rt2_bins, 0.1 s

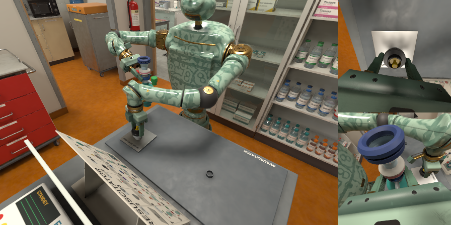R 408 -78 263, -3 86 -50, 100 4 0, 45. L 559 9 70, 3 0 -100, 19 98 0, 58. Base. Camera 925 489 625, -62 -49 -61, -63 77 2

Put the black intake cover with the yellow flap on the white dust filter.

0 128 128 128 128 128 128 165 127 128 128 128 129 128 124 128 128 128
